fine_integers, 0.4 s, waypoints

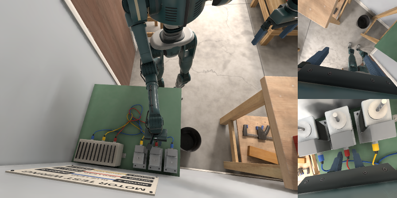R 638 -281 51, 33 -11 -94, -32 -95 0, 30. L 374 283 371, 0 0 -100, 0 -100 0, 110. Base. Camera 718 -259 838, -41 0 -91, 22 97 -10
63838,-28127,5099,29988,-4973,5308,3039,37437,28330,37062,-31415,-16,-13,11000,0,0,0

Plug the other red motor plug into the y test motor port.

61289,-28127,9181,29988,-4969,5320,3439,37442,28324,37059,-31414,-15,-13,11000,9,-3,0
